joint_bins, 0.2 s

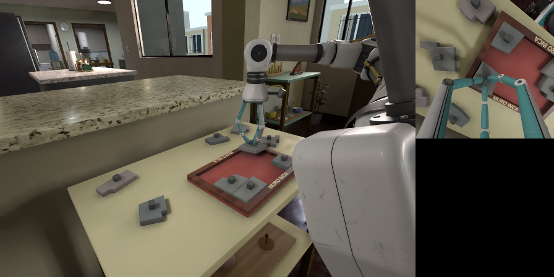R joints 142 62 -108 111 -75 93 130, 537 -244 801, 0 0 -100, -15 99 0, 13, tips 0 -10 199, 12 7 199, -12 7 199. Torso joints 94. Base. Camera 82 280 1104, 75 -53 -39, -59 -80 -4

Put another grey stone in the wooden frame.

126 129 127 129 126 126 128 0 128 128 128 128 128 128 128 128 128 128 128 128 128
